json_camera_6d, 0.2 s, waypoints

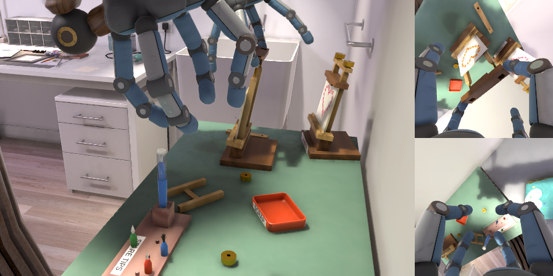R -13 -42 517, 34 88 34, -92 23 33, 75, tips 0 -47 179, 48 0 178, 0 47 178, -48 0 179. L 117 -197 977, 33 90 28, 25 -37 89, 116, tips 0 68 179, 116 0 177, 0 -68 179, -115 0 177. Camera 1283, 1 -92 -39
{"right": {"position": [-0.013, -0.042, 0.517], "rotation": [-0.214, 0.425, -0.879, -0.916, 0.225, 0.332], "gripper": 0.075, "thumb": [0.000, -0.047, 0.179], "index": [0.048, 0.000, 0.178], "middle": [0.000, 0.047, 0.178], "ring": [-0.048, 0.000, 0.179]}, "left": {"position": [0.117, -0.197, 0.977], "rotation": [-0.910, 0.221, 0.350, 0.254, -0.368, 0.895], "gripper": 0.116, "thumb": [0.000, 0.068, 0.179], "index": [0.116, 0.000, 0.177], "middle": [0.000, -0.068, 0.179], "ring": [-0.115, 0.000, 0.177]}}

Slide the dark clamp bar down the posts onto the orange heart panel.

{"right": {"position": [-0.014, -0.042, 0.517], "rotation": [-0.214, 0.433, -0.876, -0.917, 0.221, 0.333], "gripper": 0.075, "thumb": [0.000, -0.047, 0.178], "index": [0.048, 0.000, 0.178], "middle": [0.000, 0.048, 0.178], "ring": [-0.047, 0.000, 0.179]}, "left": {"position": [0.117, -0.188, 0.981], "rotation": [-0.914, 0.220, 0.341, 0.246, -0.369, 0.896], "gripper": 0.102, "thumb": [0.000, 0.050, 0.175], "index": [0.116, 0.000, 0.177], "middle": [0.000, -0.042, 0.174], "ring": [-0.115, 0.000, 0.177]}}
